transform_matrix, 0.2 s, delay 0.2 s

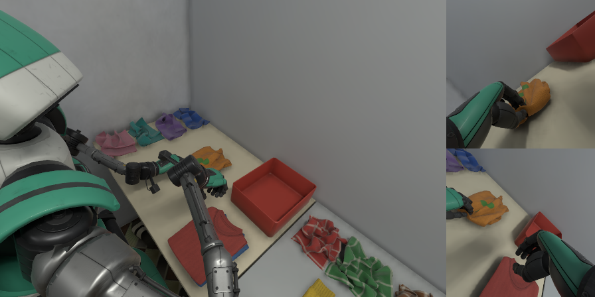R 402 -161 147, 0 0 -100, 99 16 0, 15, tips 15 32 124, 21 62 125, 4 62 125, -12 63 122, -28 64 109. L 453 61 37, 57 0 -82, -82 2 -57, 0, tips 15 -43 123, 22 -58 126, 4 -57 126, -12 -51 121, -28 -53 109. Base. Camera 110 -499 707, 55 54 -63, 74 -67 8
right matrix: -0.163 0.987 0.002 0.402 0.987 0.163 0.004 -0.161 0.004 0.002 -1.000 0.147; gripper: 0.015; thumb: 0.015 0.032 0.124; index: 0.021 0.062 0.125; middle: 0.004 0.062 0.125; ring: -0.012 0.063 0.122; little: -0.028 0.064 0.109
left matrix: -0.015 -0.820 0.572 0.453 -1.000 0.016 -0.002 0.061 -0.008 -0.572 -0.820 0.037; gripper: 0.000; thumb: 0.015 -0.043 0.123; index: 0.022 -0.058 0.126; middle: 0.004 -0.057 0.126; ring: -0.012 -0.051 0.121; little: -0.028 -0.053 0.109
base: 0.000 0.000 0.000

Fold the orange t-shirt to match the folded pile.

right matrix: -0.163 0.987 0.002 0.404 0.987 0.163 0.004 -0.160 0.004 0.002 -1.000 0.147; little: -0.027 0.064 0.109
left matrix: -0.006 -0.819 0.574 0.453 -1.000 0.005 -0.004 0.060 0.000 -0.574 -0.819 0.037; gripper: 0.012; thumb: 0.015 -0.030 0.124; index: 0.021 -0.062 0.125; middle: 0.004 -0.062 0.125; ring: -0.012 -0.062 0.121; little: -0.028 -0.062 0.109
